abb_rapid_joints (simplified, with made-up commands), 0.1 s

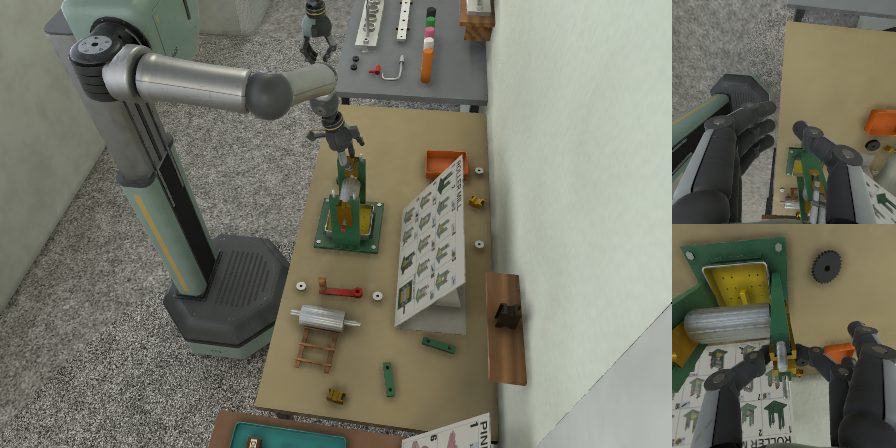R joints 87 7 -117 89 -57 -18 81, 540 14 212, 27 5 -96, 0 100 5, 19, tips 0 -20 144, 23 78 145, 0 16 145, -23 78 145. L joints 110 73 -122 125 -76 -2 -40, 391 367 323, 0 -1 -100, 100 0 0, 20, tips 0 20 145, 23 -18 147, 0 -18 147, -23 -18 147. Torso joints 919. Base. Camera 710 -1050 1277, -13 61 -78, 99 15 -5
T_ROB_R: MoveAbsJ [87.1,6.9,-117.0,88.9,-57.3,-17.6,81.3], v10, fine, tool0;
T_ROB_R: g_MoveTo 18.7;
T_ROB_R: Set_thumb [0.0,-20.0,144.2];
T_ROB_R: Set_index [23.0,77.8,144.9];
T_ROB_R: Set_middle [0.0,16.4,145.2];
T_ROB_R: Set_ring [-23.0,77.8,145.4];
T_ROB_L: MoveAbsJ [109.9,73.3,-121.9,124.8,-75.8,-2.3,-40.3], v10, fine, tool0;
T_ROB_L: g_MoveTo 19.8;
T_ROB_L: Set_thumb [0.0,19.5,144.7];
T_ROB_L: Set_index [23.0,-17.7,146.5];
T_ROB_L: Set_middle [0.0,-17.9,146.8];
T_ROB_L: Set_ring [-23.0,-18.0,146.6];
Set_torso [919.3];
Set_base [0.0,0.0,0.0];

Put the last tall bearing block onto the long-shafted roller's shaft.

T_ROB_R: MoveAbsJ [86.4,6.7,-117.2,88.2,-56.5,-17.9,80.8], v40, fine, tool0;
T_ROB_R: g_MoveTo 4.3;
T_ROB_R: Set_thumb [0.0,1.2,135.0];
T_ROB_R: Set_index [23.0,78.6,145.0];
T_ROB_R: Set_middle [0.0,-13.7,129.5];
T_ROB_R: Set_ring [-23.0,77.5,145.5];
T_ROB_L: MoveAbsJ [109.8,73.3,-121.9,124.7,-75.8,-2.3,-40.4], v10, fine, tool0;
T_ROB_L: g_MoveTo 19.9;
T_ROB_L: Set_thumb [0.0,19.6,144.6];
T_ROB_L: Set_index [23.0,-17.8,146.5];
T_ROB_L: Set_middle [0.0,-18.0,146.7];
T_ROB_L: Set_ring [-23.0,-17.4,146.7];
Set_base [0.1,0.1,0.0];
